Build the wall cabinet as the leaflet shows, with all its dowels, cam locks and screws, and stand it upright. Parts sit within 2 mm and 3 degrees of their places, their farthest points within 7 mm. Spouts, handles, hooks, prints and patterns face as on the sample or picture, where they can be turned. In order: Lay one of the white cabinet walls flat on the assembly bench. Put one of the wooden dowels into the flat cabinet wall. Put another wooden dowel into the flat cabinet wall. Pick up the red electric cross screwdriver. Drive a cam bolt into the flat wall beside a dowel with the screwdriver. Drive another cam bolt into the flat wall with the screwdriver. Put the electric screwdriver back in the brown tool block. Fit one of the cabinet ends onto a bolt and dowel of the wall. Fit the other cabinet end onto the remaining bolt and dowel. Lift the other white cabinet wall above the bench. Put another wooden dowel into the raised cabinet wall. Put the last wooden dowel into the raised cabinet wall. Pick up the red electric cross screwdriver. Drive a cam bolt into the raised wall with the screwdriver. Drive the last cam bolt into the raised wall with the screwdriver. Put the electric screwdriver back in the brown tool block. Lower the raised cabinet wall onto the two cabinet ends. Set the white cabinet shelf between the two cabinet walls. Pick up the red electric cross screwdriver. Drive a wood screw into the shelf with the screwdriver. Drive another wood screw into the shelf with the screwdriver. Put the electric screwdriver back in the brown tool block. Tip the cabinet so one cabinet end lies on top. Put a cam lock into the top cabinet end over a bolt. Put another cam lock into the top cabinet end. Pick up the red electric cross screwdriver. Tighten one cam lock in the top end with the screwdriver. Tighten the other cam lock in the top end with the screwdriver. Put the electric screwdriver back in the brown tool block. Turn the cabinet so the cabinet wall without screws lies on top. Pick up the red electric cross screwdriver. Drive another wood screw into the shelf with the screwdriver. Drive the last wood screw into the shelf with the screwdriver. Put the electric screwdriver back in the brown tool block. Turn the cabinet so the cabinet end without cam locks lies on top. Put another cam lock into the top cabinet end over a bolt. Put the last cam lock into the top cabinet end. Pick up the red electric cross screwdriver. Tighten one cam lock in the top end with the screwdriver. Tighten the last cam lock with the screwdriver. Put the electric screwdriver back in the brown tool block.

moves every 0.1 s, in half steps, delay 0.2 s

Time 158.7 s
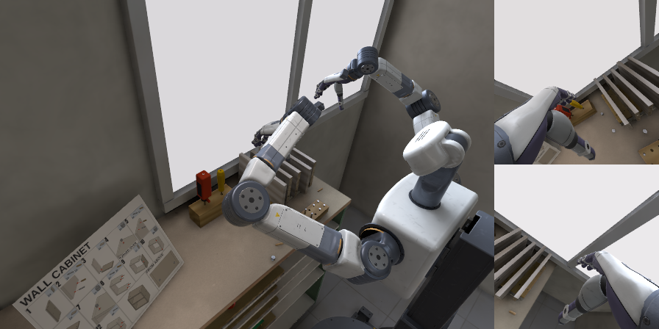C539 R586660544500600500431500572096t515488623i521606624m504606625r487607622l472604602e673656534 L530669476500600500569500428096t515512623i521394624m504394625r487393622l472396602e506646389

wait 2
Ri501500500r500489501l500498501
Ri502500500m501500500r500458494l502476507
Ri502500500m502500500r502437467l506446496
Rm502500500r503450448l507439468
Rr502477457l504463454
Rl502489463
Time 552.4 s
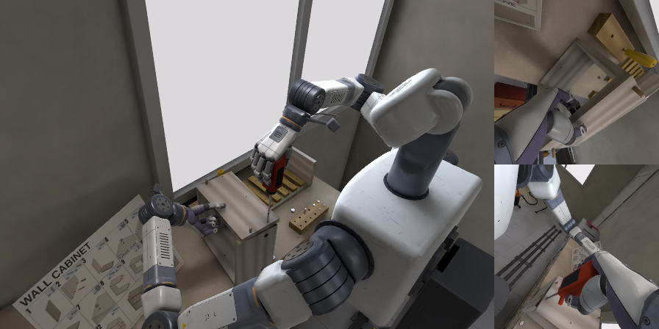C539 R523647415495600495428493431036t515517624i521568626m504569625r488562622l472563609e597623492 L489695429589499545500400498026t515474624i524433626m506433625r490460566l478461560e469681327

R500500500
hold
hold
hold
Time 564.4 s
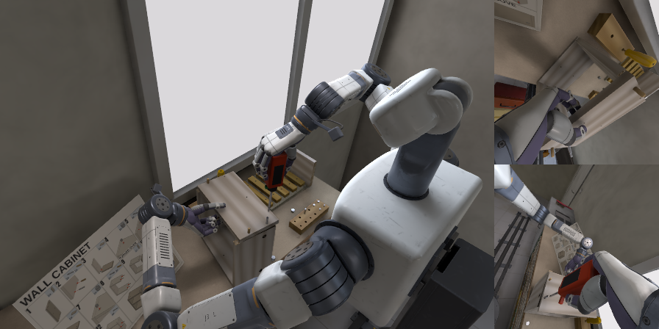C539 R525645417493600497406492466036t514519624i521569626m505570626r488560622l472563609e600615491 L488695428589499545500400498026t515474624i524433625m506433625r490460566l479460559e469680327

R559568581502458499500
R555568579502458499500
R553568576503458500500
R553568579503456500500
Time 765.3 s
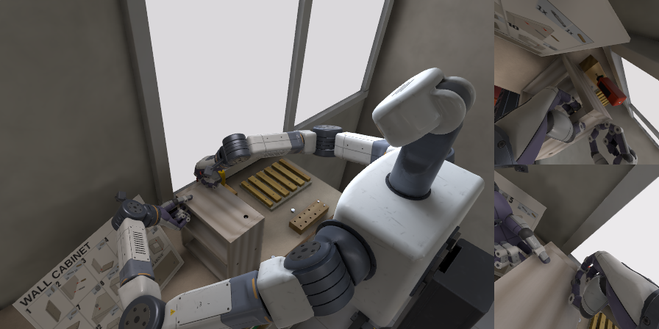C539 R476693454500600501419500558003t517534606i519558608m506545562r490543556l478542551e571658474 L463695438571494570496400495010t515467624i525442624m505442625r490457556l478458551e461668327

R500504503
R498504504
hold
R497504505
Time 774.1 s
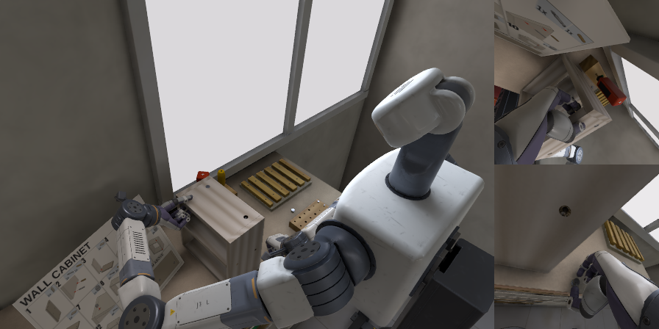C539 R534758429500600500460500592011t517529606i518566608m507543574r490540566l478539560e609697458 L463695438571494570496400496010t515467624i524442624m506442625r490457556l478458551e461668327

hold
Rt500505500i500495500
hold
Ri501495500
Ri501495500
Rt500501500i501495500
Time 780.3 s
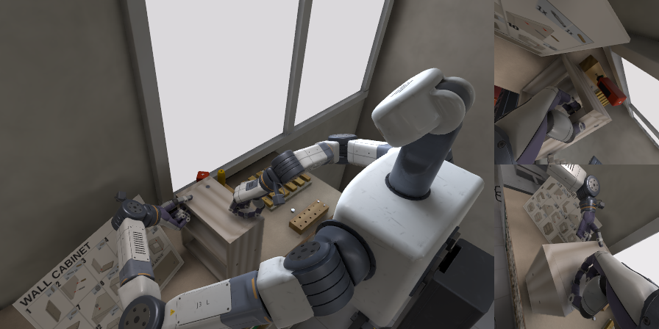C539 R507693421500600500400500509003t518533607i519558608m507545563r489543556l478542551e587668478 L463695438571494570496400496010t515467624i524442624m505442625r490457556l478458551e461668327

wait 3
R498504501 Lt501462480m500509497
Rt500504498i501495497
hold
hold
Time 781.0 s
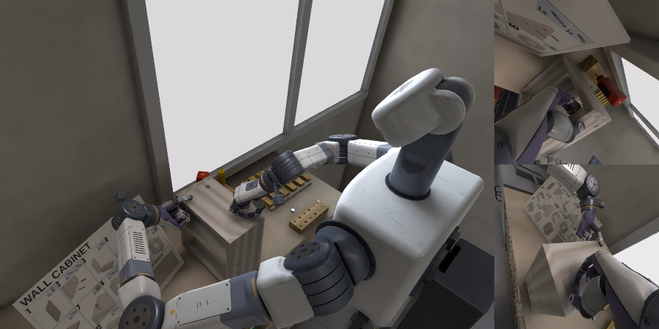C539 R507693421500600500400500509003t518533607i518558608m507545563r489543556l478542551e587668478 L462695438571494570496400496010t515467624i524442624m506442625r490457556l478458551e461668327

R497502503
hold
R496504501
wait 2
R498504501
hold
R500504503
hold
R498504504
hold
R495504504
hold
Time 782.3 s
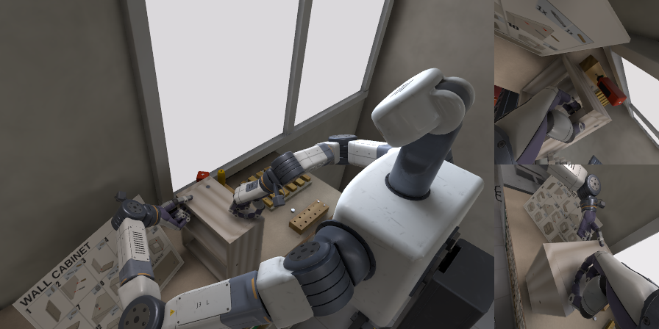C539 R507694421500600500400500509003t518533606i519558608m507545563r489543556l478542551e587669478 L463695438571494570496400496010t514467624i524442624m506442625r490457556l478458551e461668327

R497502503
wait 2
Rt500501500i500497499
Rt501500500i500499500
Rt500498500i500502500
Rt500496501i500503500
hold
Rt500498500i500502500
hold
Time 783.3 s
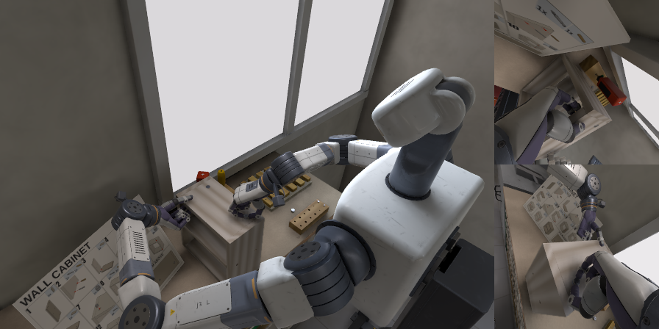C539 R507694421500600500400500509007t518531607i518560608m507545563r489543556l478542551e587669478 L463695438571494570496400496010t514467624i524442624m506442625r490457556l478458551e461668327

R497498500t500499499
R496492501
R497480503t500501500i500501500m500499502r500499502l500499501
R497480503m500499506r500498504l500499504
R497488503i499501500m500498507r501496505l501497504
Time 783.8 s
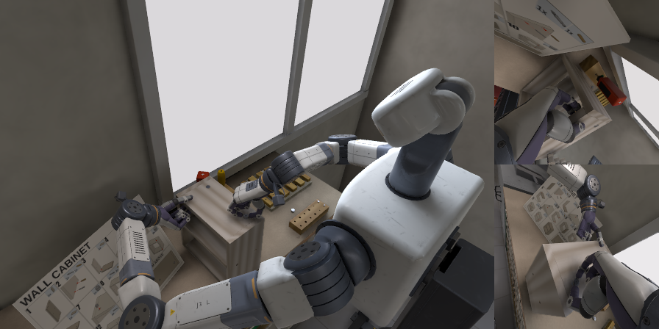C539 R507693421500600500400500509009t518529606i518562608m507545563r489543556l478542551e587668478 L463695438571494570496400496010t514467624i524442624m506442625r490457556l478458551e461668327

Rm500500506r500499506l501499505 Lt502462480m500510495
Rm499500505r500500504
Rm499501504r500501503l500500503
Rt500505500i501495500r500500503l501500503
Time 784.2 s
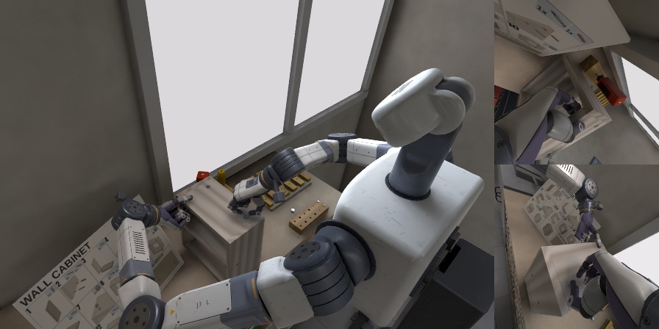C539 R507691421500600500400500509007t518531606i518563608m507543571r490540562l478539556e586667478 L463695438571494570496400496010t514467624i524442624m506442625r490457556l478458551e461668327

Rr500499503
hold
Ri500495500
Ri500495500
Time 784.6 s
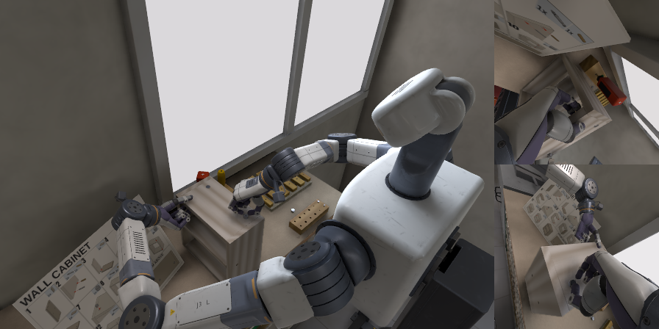C539 R507690421500600500400500509002t518535606i519559608m506544574r490540566l479539559e586667478 L463695438571494570496400496010t514467624i524442624m506442625r490457556l478458551e461668327

Rt499501500i500495500
Rt500502500i501495500
Rt500503500
Rt500503500
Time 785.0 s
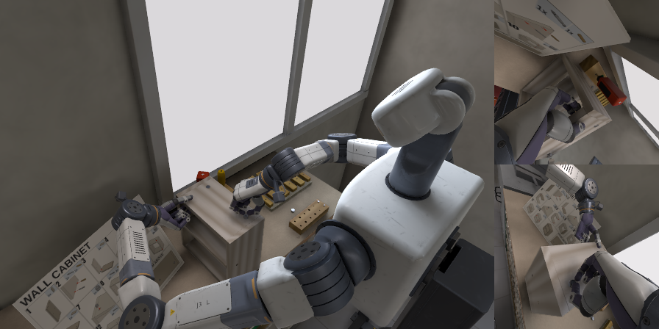C539 R507691421500600500400500509000t518536606i519554608m506544574r490540566l479539560e586667478 L463695438571494570496400496010t514467624i524442624m506442625r490457556l478458551e461668327

Rt500504500
R497504503t500504500
R497508503t500500499i500498499
R497512503t500502498i500497498m500500499r500500498l500500499
R497512503m500500497r500500497l500500497
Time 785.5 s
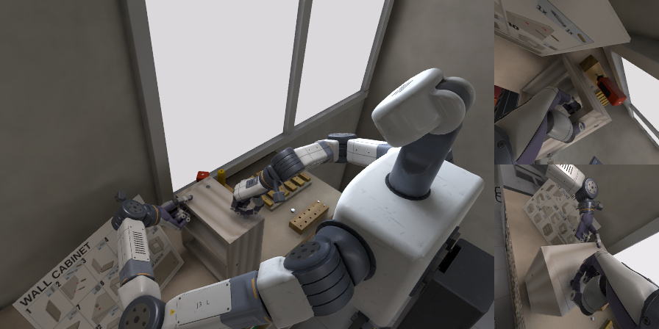C539 R507691421500600500400500509000t518540607i519552609m506544574r490540566l479539560e586667478 L463695438571494570496400496010t514467624i524442624m506442625r490457556l478458551e461668327

R497514503r500500497
R497514503m500500497r500500497l500500497
R497516503m500500497r500501498
R497514503r500501498e501498502
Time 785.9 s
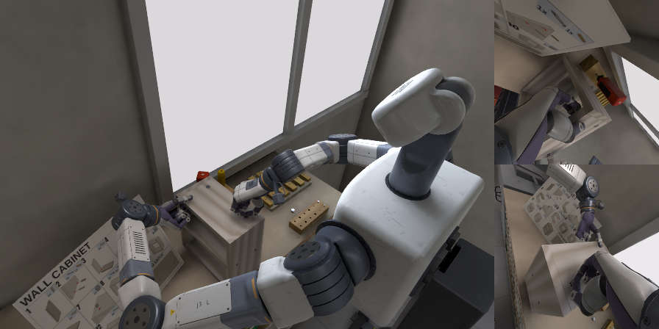C539 R507692421499600500400500509000t517540606i519551608m506544571r490540564l479539557e587668478 L463695438571494570496400496010t514467624i524442624m506442625r490457556l478458551e461668327

R497514503l500501499
Rt501505498i501496498 Lt503461480
Rt502510495i502491495r500501499
Rt502515491i503487491m500500498r500501498l501500498
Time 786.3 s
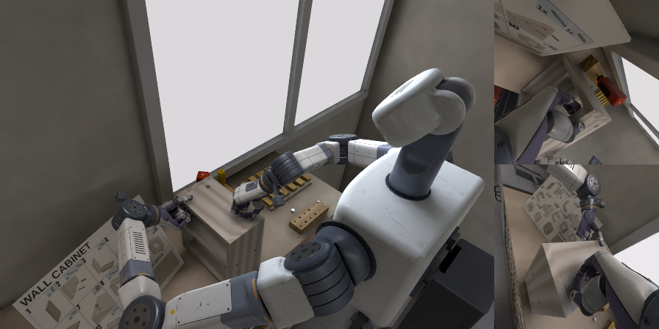C539 R507694421499600500400499509000t517540606i519550607m506544569r490541561l478540555e587668478 L463695438571494570496400496010t514467624i524442624m506442625r490457556l478458551e461668327

Rm500500497r500501497l501501498
R498510501500500497500i503487492
Rm500500497r500501497l500501498
hold
R498500501m500501498
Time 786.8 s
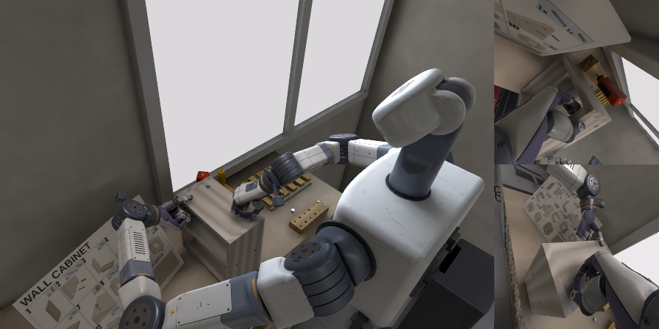C539 R507694421499600500400499509000t517540605i520550606m506544566r490542558l479541553e587668478 L463695438571494570496400496010t515467624i524442624m506442625r490457556l478458551e461668327

R498480501l500500499
R497464503m500501499r499501499
R497458503i503487491
R497470503
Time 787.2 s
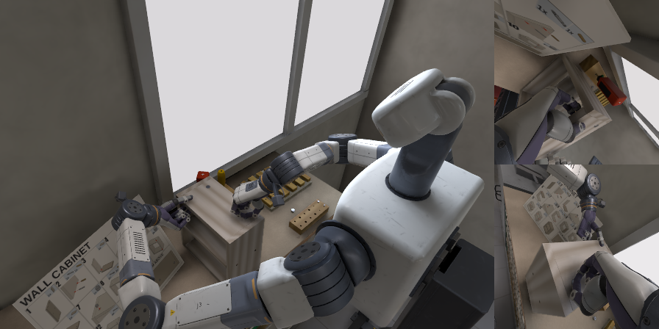C539 R507693421500600500400500509000t517540606i519550607m506545563r490542556l478542551e587668478 L463696438571494570496400496010t515467624i524442624m506442625r490457556l478458551e461668327

hold
hold
hold
Rt502513492i502488492m500500499r500501499l500501499
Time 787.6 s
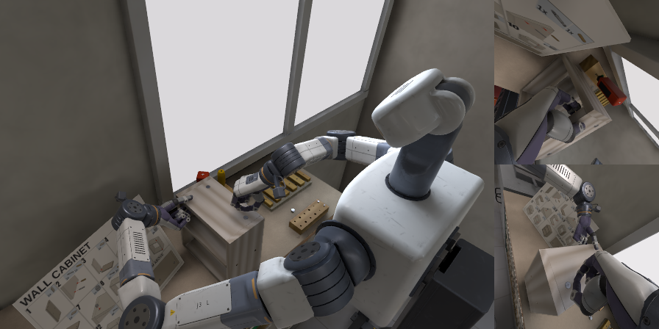C539 R507687421500600500400500509000t517540606i519550607m506545563r490543556l478542551e584665479 L463695438571494570496400496010t515467624i524442624m506442625r490457556l478458551e461668327

Rt501508495i501493495m500501497r500501498l500501498
Rt501506497i501496499m500500498
Rt501497507i498507510m500496509r500497502l501499500
Rt497477518i498528520m499504540r500493525l503492510
Rt497456518i500547517m498535560r498515558l503496538
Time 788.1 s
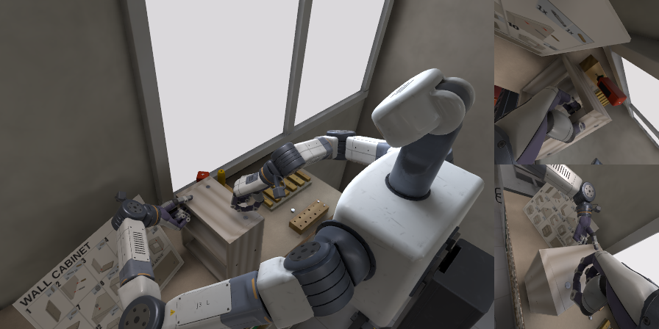C539 R507687421500600500400500509000t517540606i521550607m506545561r490544554l478543549e584665479 L463695438571494570496400496010t515467624i524442624m506442625r490457556l478458551e461668327

Rt496455509i502546505m499562550r496554563l498525556
Rt500472500i502525498m500555524r497569539l489564543
Rt501486497i501511497m499530504r499550510l490562517
Rm499511499r501519499l496540494
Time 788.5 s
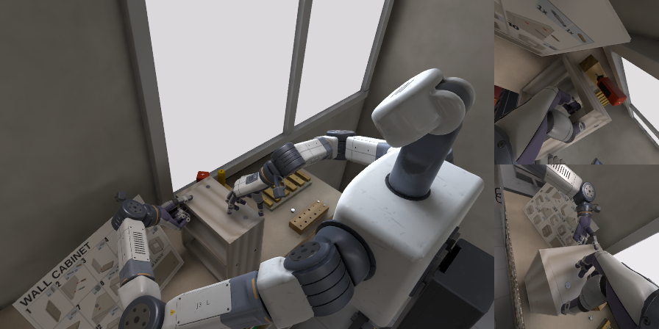C539 R507687421500600500400500509082t514496625i521600626m505587625r487571621l478548601e584665479 L463695438571494570496400496010t515467624i524442624m506442625r490457556l478458551e461668327

Ri500503499r501506499l501511495
Rt499500500i500499500m500499500r500501499
R486494517t500512501i500484501m500487500r500490499l500489504
R469482544i500484501l500489504
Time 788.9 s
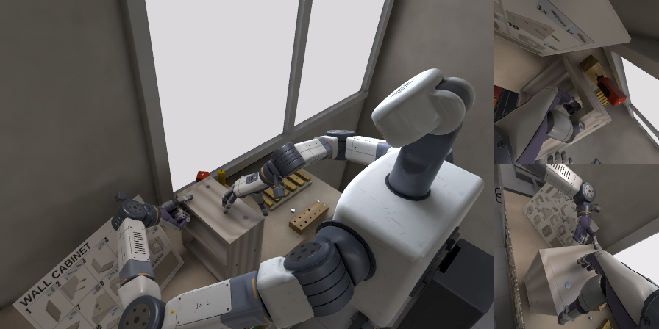C539 R507687421500600500400500509096t515488623i521606624m504606625r487605622l472599605e584665479 L463695438571494570496400496010t515467624i524442624m506442625r490457556l478458551e461668327

R450470571t500514500i500487500m500488500r500489500l500495502
R440464587498500501500t500511500i500495500m500495500r500489500l499500500
R432468596500500503500t500507500i500496500m500495500r500495500l499502499
R430476600t500503500i500498500m500499500r500495500
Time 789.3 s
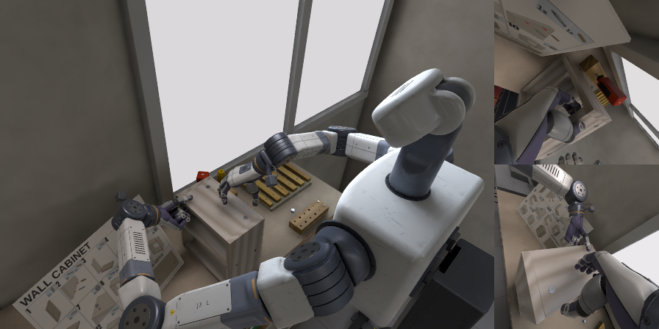C539 R501682430500600500400500509073t515502624i521589625m504591625r487593622l473587610e585662480 L463695438571494570496400496010t515467624i524442624m506442625r490457556l478458551e461668327

R430492600t500509500i500494500m500498500e495476507
R428510601500500503500t500501500i500499500m500499500e491482502
R431532599t500509500i500495500m500497500
R435550593t500497500i500502500l500499500
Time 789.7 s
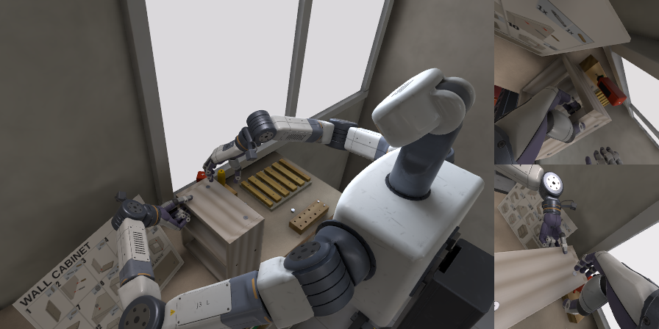C539 R488678449499600500400499509060t515511624i521584625m504588625r487586622l473585610e584656482 L463695438571494570496400496010t515467624i524442624m506442625r490457556l478458551e461668327

R438560588501498502500l499503499
R440566584503498503500
R448560575l499506498
R459548557
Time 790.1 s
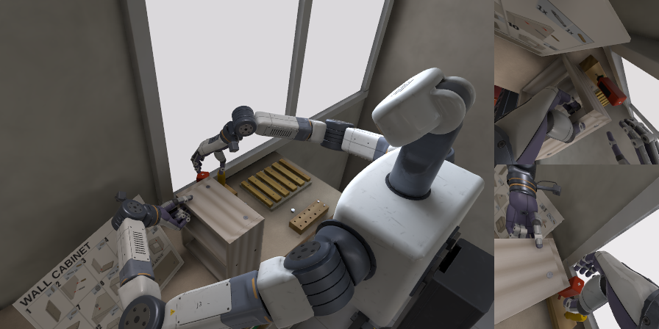C539 R475687467498600500400498508061t515510624i521585625m504586625r487586622l473582611e580656480 L463695438571494570496400496010t515467624i524442624m506442625r490457556l478458551e461668327

R474530535
R487516516
hold
Rl500499500
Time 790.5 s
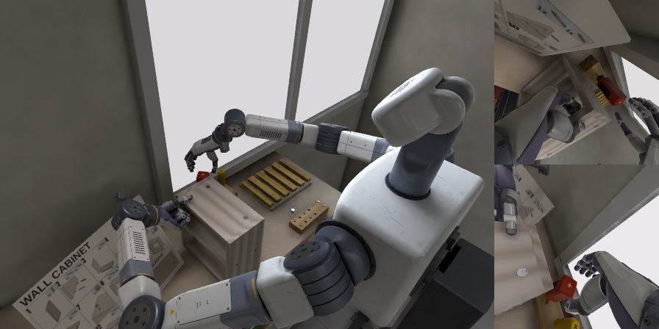C539 R469695477497600500400497508062t515509624i521585625m504586625r487586622l473584611e576658477 L463695438571494570496400496010t515467624i524442624m506442625r490457556l478458551e461668327

Rl499504499
hold
Lt504461480i498509497
R496504501498500501500l500500499
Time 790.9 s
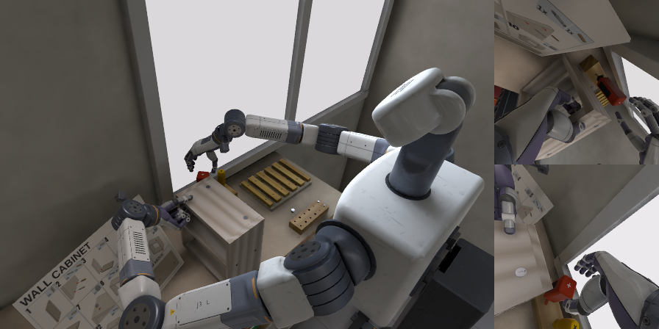C539 R469695477497600501400497508062t515509624i521585625m504586625r487586622l473583611e575658477 L463695438571494570496400496010t515467624i524442624m506442625r490457556l478458551e461668327

Rl500500499
Rl500500499
Rl499505498
hold
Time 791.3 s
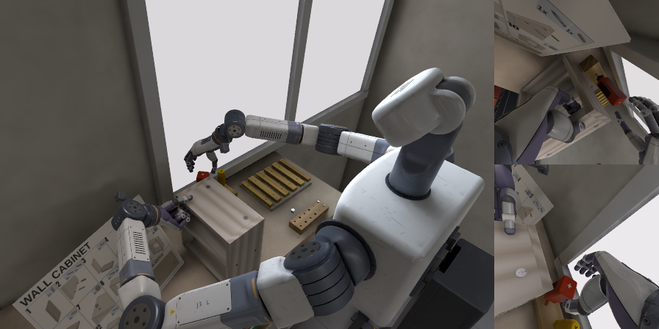C539 R468695477496600500400496508062t515509624i521585625m504586625r487586622l474583611e576658477 L463695438571494570496400496010t515467624i523442625m506442625r490457556l478458551e461668327

hold
R496534501500500497500
R496566501l500499500
R494590499l499504499
R496592501
R498576501e501524489
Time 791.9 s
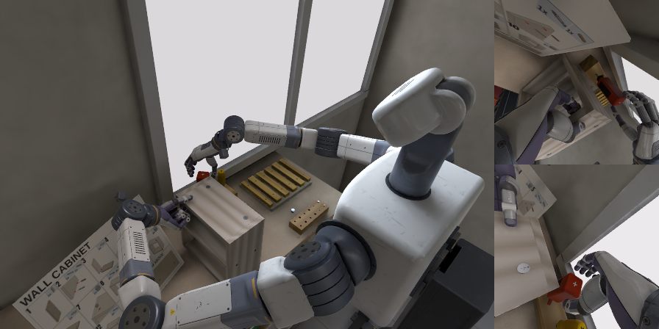C539 R468703477497600500400497508062t515509624i521585625m504586625r487586622l474582611e575660476 L463695438571494570496400496010t515467624i523442625m506442625r490457556l478458551e461668327

R498554501l500500499
R497532503l500500499
R497524503
R497520503l499504499
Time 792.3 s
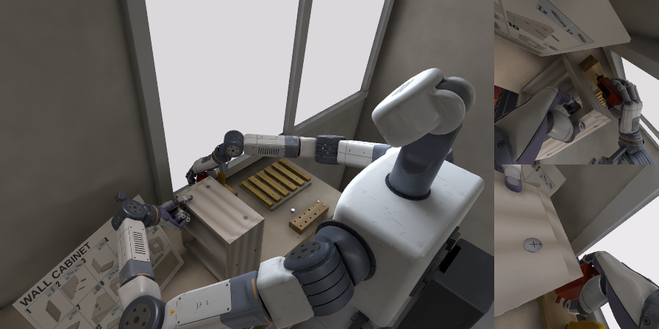C539 R468716477497600500400497508062t515509624i521585625m504586625r487586622l473585610e575666473 L463695438571494570496400496010t515467624i523442625m506442625r490457556l478458551e461668327

R497520503
hold
Rl500500499
hold
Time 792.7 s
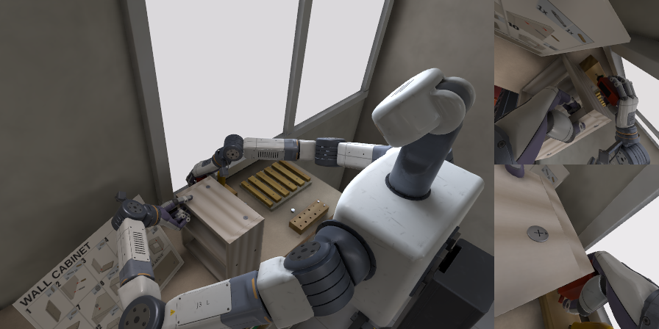C539 R468719477497600500400497508062t515509624i521585625m504586625r487586622l473586610e575667472 L463695438571494570496400496010t515467624i523442625m506442625r490457556l478458551e461668327

hold
Ri500494500m500495500r500495500l499503498
Rl499504498
Ri500495500m500495500r500495500l499504498
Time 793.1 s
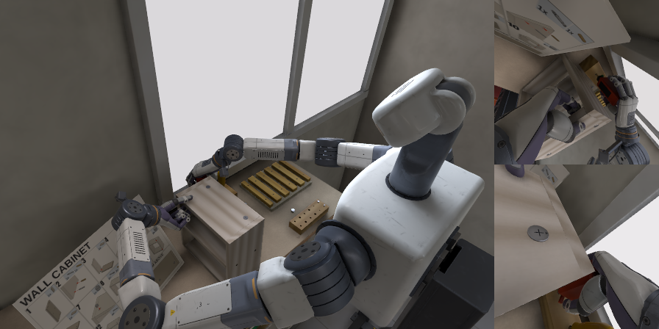C539 R468719477497600500400497508062t515509624i521585625m504585625r487586622l474582611e575667472 L463695438571494570496400496010t515467624i523442625m506442625r490457556l478458551e461668327

Ri500495500m500495500r500495500l499504498
Ri500495500m500495500r500495500l499504498
Rt500501500i500495500m500495500r500495500l499508498
Ri500495500m500495500r500495500
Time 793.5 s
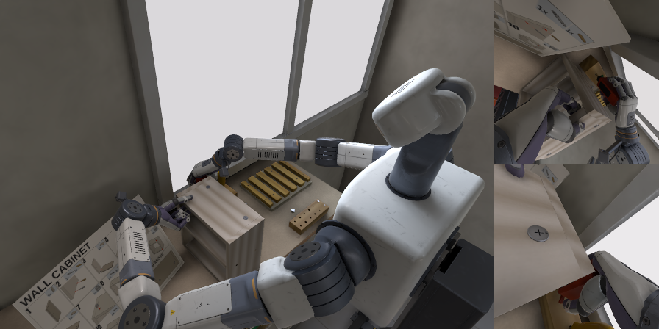C539 R468719477497600500400497508055t515508624i521578625m504578625r487579622l474582611e575667472 L463695438571494570496400496010t515467624i523442625m506442625r490457556l478458551e461668327

Ri500496500m500495500r500495500
Ri500495500m500495500r500495500
Ri500496500m500495500r500495500
Rt500508500i500498500m500499500r500495500
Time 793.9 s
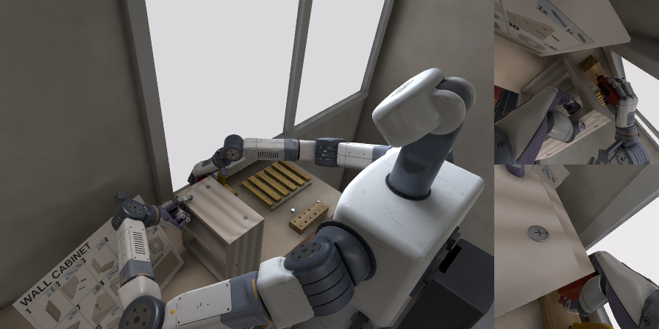C539 R468719477497600500400497508048t515509624i521572625m504572625r488573622l473590609e575667472 L463695438571494570496400496010t515467624i523442625m506442625r490457556l478458551e461668327

Rt501523497i500491498m500496498
Rt502535493i499484496m500492497l500499500
Rt502531492i499480494m500489496
Rt503532490i499476492m500484495r500497500l500499500
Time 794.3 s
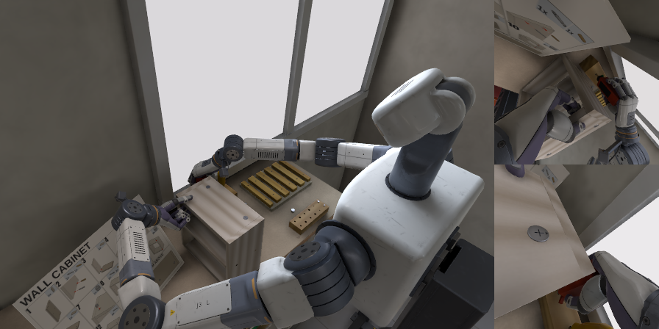C539 R468719477497600500400497508038t515518624i521571625m504571625r488568622l473590609e575667472 L463695438571494570496400496010t515467624i523442625m506442625r490457556l478458551e461668327

Rt503532490r500494500l500498501
Rr500494498
Rr501494498
Rt502533490r501494498l500501500
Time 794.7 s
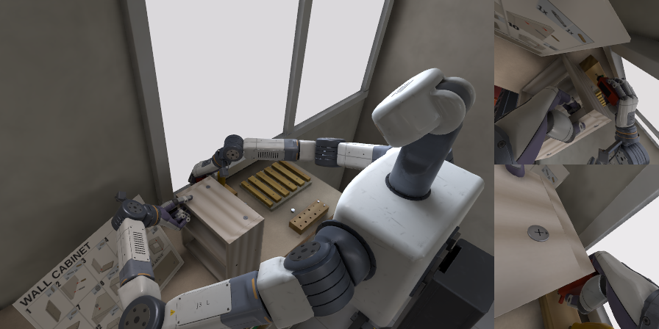C539 R468719477497600500400497508036t516519624i521570625m503570625r487565622l472588610e575667472 L463695438571494570496400496010t515467624i523442625m506442625r490457556l478458551e461668327

Rr501496499
hold
R500494503
R500482503
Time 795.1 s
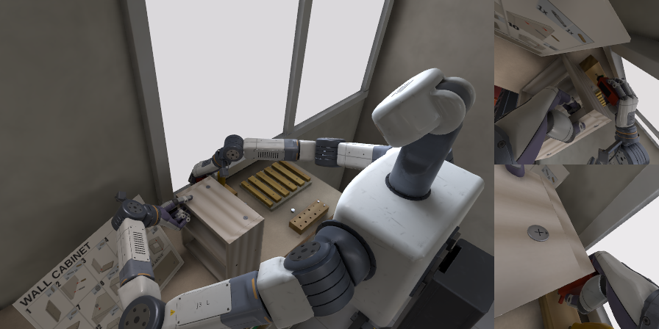C539 R468719477497600500400497508036t516519624i521569625m503570625r488565622l472588610e575667472 L463695438571494570496400496010t515467624i523442625m506442625r490457556l478458551e461668327

R497468503
R496460501
R497460503 L497520497
R497458503502500499500
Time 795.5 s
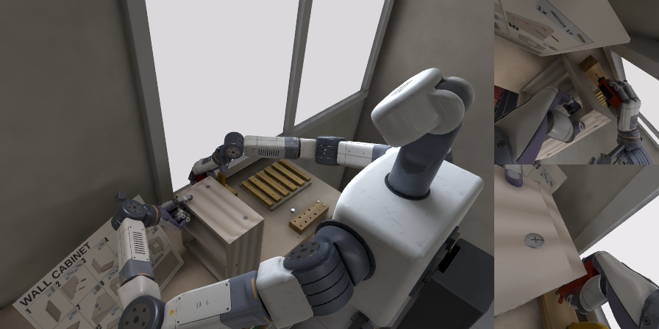C539 R468716477497600500400497508036t516519624i521569625m503570625r488565622l472588610e576666473 L463695438572494570496400496010t515467624i523442625m506442625r490457556l478458551e461668327

R497454503
R497450503
R497438503
R497422503499496498500t500533489
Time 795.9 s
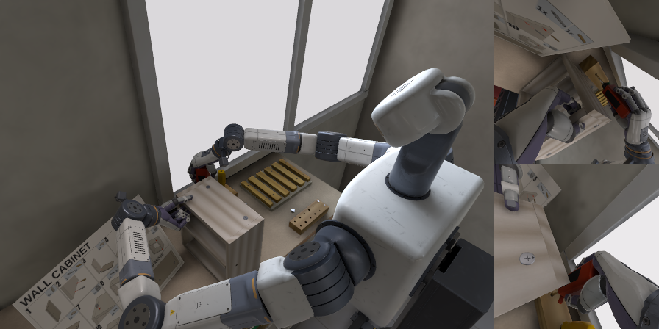C539 R468707477497600501400497508036t516519624i521569625m503570625r488564622l472588610e575663474 L463696438571494570496400495010t515467624i523442625m506442625r490457556l478458551e461668327

R497404500499484498500
R497394500499470498500
R497386500500462500500e487438513
R497386500498460501500e481436508
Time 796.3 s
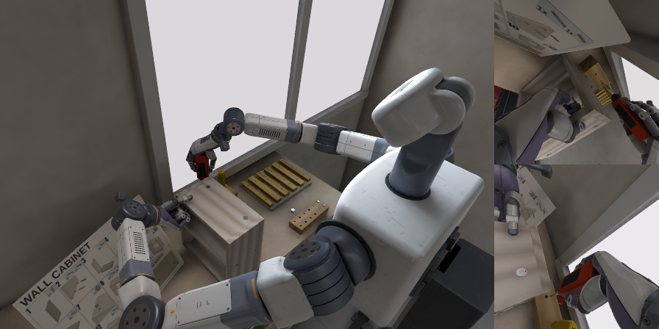C539 R468691477497600500400497501036t515518624i521569625m503569625r488564622l472588610e575657477 L463696438571494570496400495010t515467624i523442625m506442625r490457556l478458551e461668327

R497384500498462501500e478436502
R497386497497462500500e471438493
R500394487498460501500e472438492
R504410473498460501500
